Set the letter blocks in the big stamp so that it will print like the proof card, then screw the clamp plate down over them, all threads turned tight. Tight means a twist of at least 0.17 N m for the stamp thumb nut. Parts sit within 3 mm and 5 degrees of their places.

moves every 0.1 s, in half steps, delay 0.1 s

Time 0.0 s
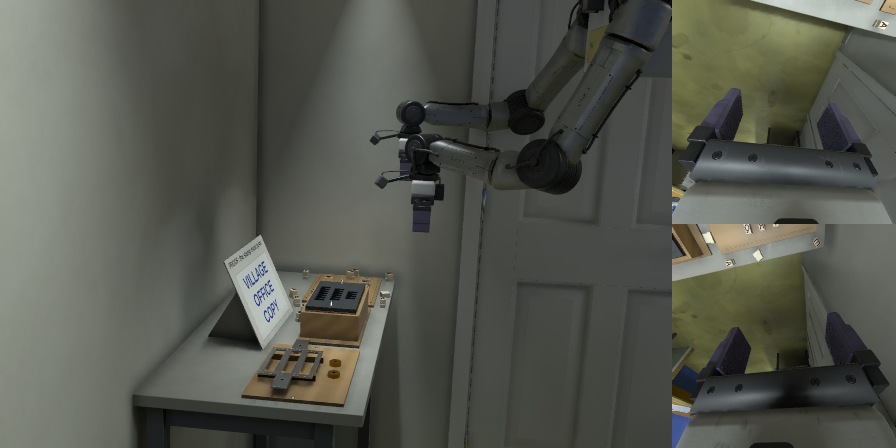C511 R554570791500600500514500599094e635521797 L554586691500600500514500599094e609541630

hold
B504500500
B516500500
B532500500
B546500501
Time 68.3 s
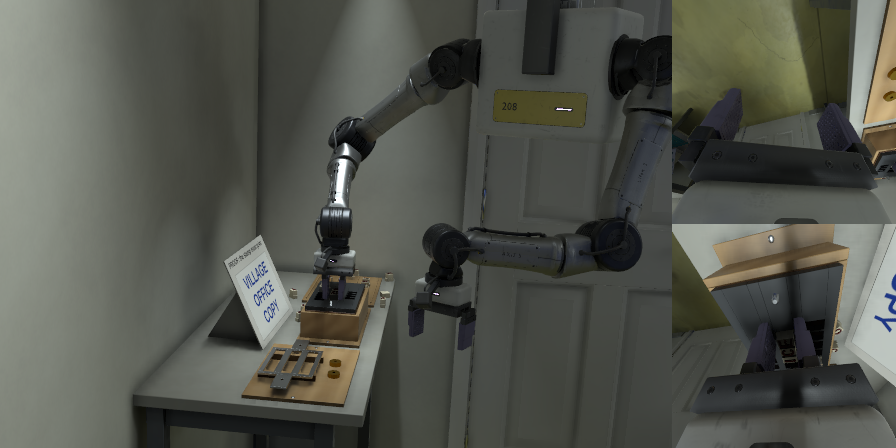C511 R503631693500600500401500513026e513542762 L554621593500600500421500562094e634576610

R501472512500512500500
R502486526500524500500
R506496550500544500500
R508500567500560500500
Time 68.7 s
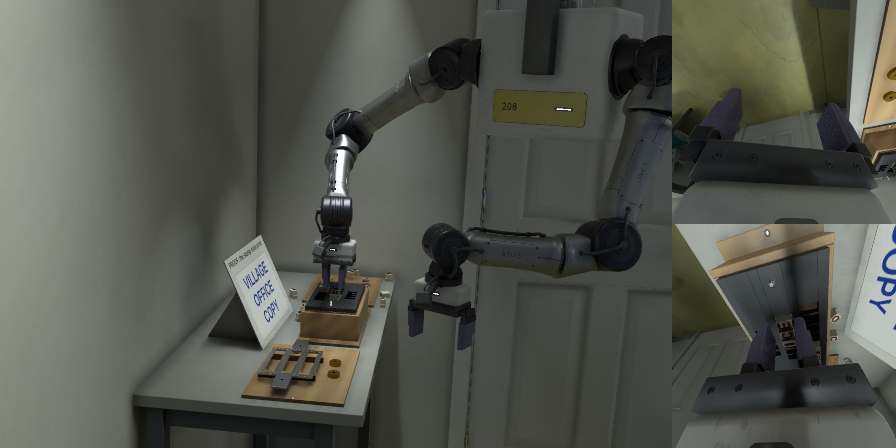C511 R504625696500600500402500522026e511536766 L554621593500600500421500562094e634576610

R510500582500574500500
R509500588500580500500
R511500593500582500500
R511502593500582500500
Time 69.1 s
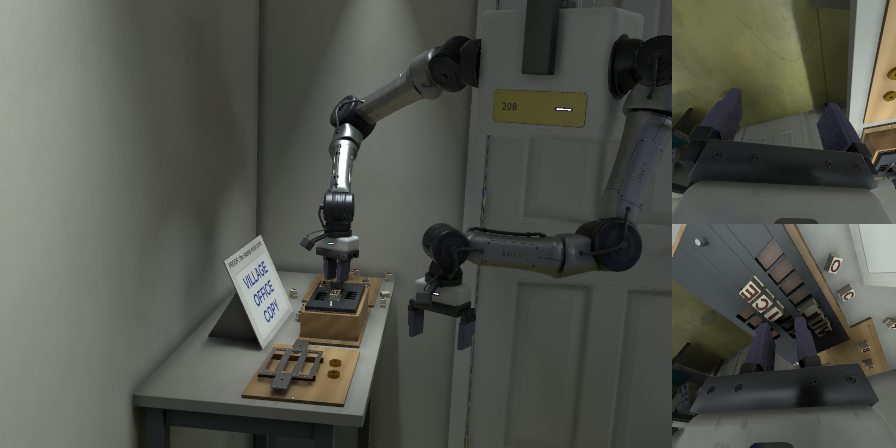C511 R505625712500600500424500566032e514527775 L554621593500600500421500562094e634576610

R512502591500584500500
R510500590500584500500
R512500591500584500500
R512500591500582500500
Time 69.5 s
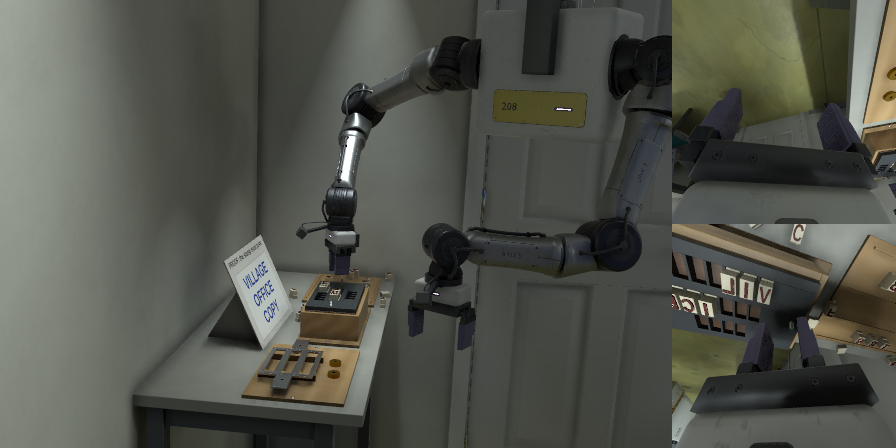C511 R507625731500600500475500597032e523519785 L554621593500600500421500562094e634576610

R512502591500582500500e629522546
R509502592500582500500e669554535
R512502591500582500500e681574512
R512502590500582500500e670582484
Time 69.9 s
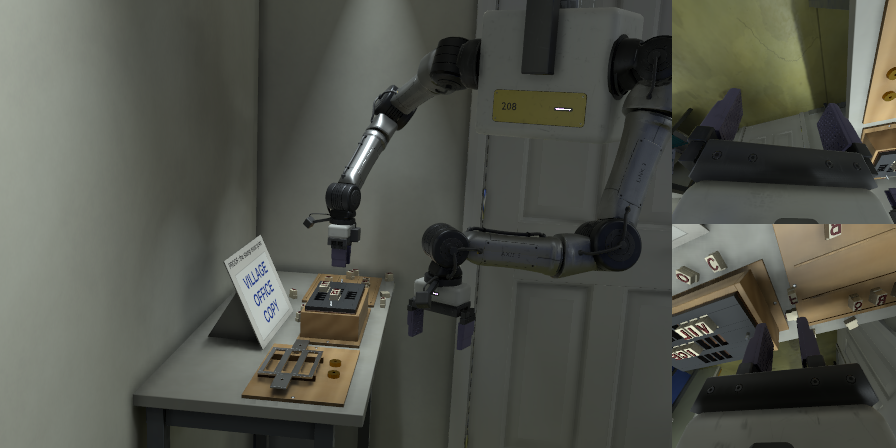C511 R508625750500600499534500594032e548523795 L554621593500600500421500562094e634576610

R511502589500582500500e652590459
R511502589500582500500e626596439
R512502587502582501500e597598424
R512504587501582498500e562576435
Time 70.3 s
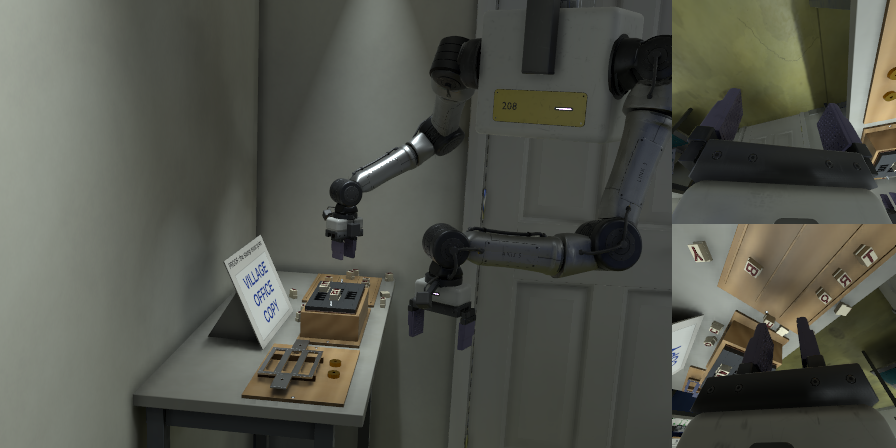C511 R510625769500600499581501559032e580540789 L554621593500600500421500562094e634575610

R512504587501582498500
R508502590500582500500
R508502590502582501500
R508508585502582501500
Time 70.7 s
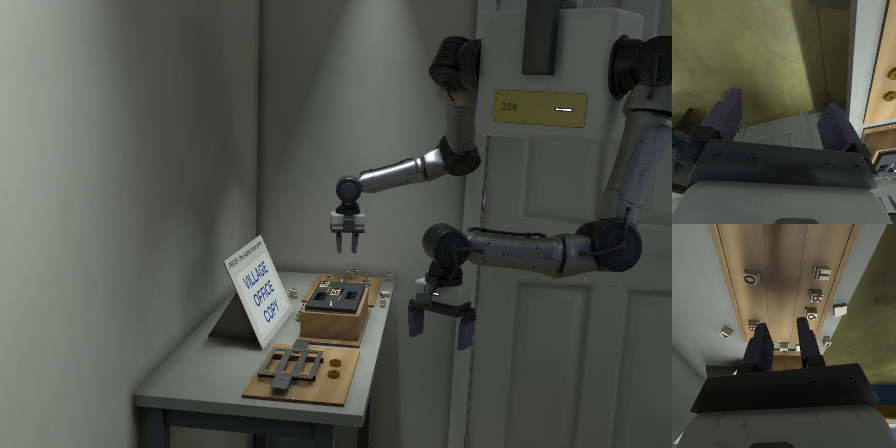C511 R512625788500600499600500503032e589550780 L554621593500600500421500562094e634576610

R508524581500576500500
R505542574500570500500
R502556557500554500500
R500562536503536499500
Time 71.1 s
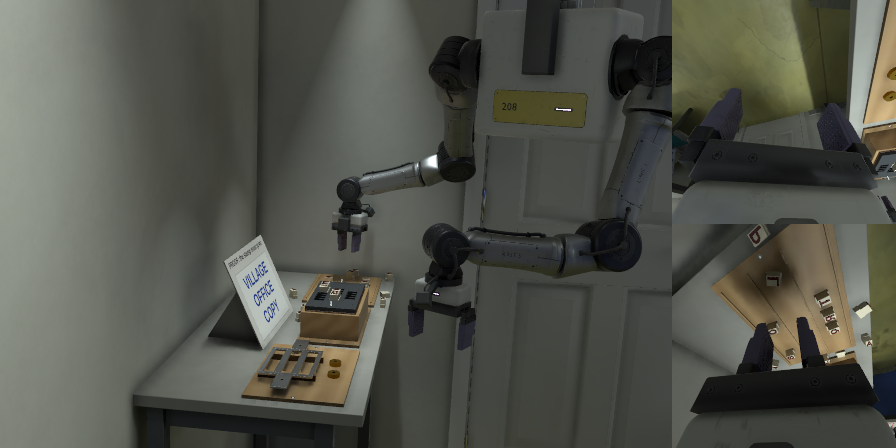C511 R514629806500600499586500449032e585555776 L554621593500600500421500562094e634576610

R498552517503516499500
R496534503502504501500
R496516498
hold
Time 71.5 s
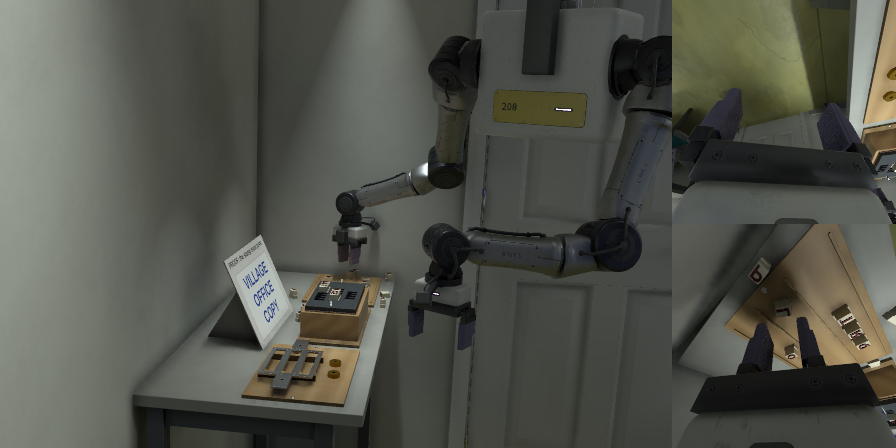C511 R515639811500600500576500435032e578559774 L554621593500600500421500562094e634576610

R498502499500500500500
hold
R498502499
R500508500500498500500
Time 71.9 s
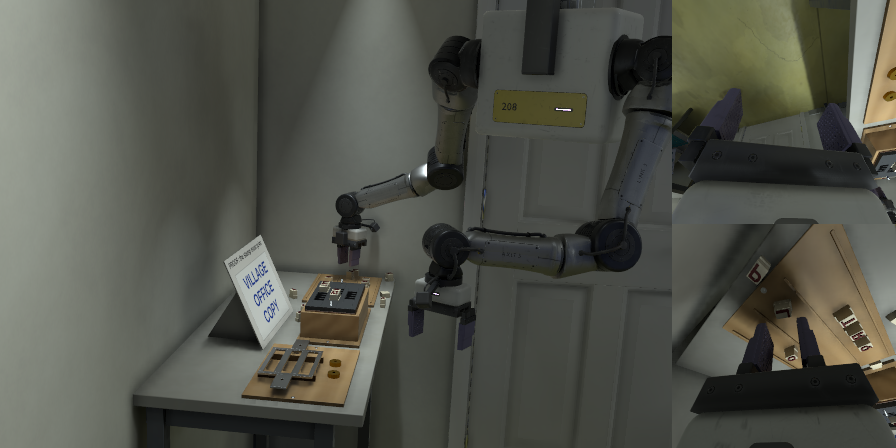C511 R515640811500600500576500435032e578559773 L554621593500600500421500562094e634576610

R501518498500496500500
R501526498500496500500
R499530497
R498528499
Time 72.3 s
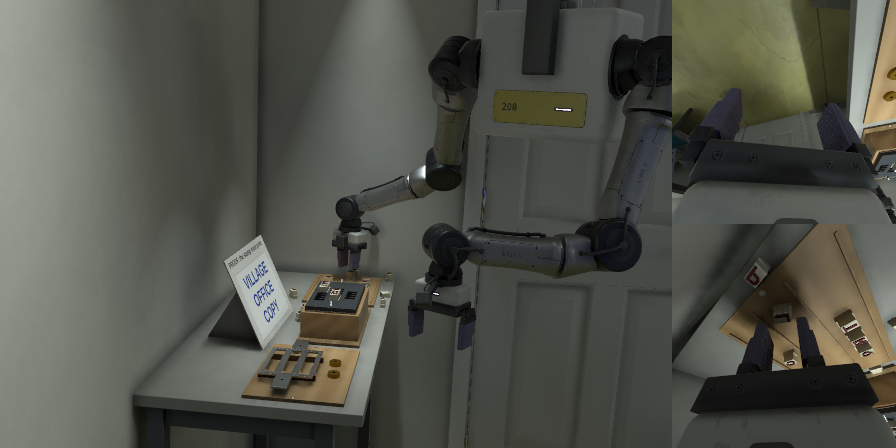C511 R515644811500600500577500437032e576560772 L554621593500600500421500562094e634576610

R500522500
R500516500
R500510500
R500504500
